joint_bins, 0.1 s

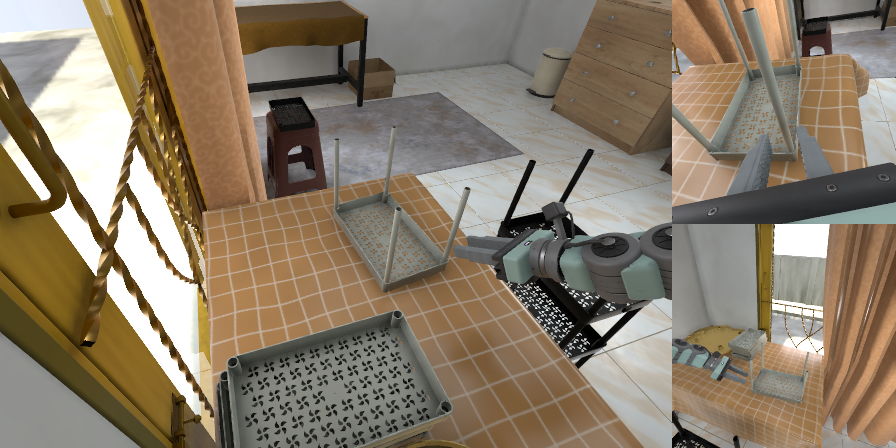R joints -10 -10 -9 24 -80 -23 107, 295 -185 105, 27 -80 -53, -95 -32 0, 33. Torso joints 474. Base. Camera 706 191 614, -24 -70 -68, -95 32 1

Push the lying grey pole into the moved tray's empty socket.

120 126 118 133 127 128 113 82 128 128 128 128
